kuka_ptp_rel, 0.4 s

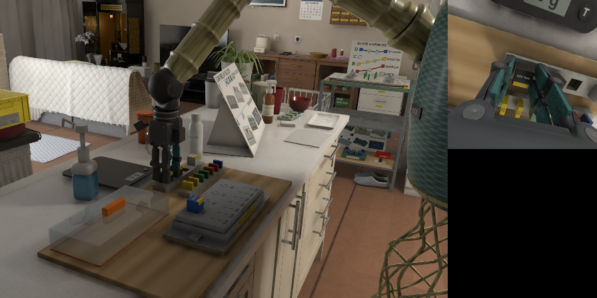R joints 121 1 26 88 -35 -42 60, 804 -6 54, 0 -1 -100, -33 -95 0, 34. Torso joints 681. Base. Camera 566 990 472, 8 -94 -32, -99 -10 4

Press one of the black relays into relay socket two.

PTP_REL {A1 0.04, A2 0.01, A3 0.00, A4 0.05, A5 0.01, A6 -0.01, A7 0.00}
GRIP(0.2)
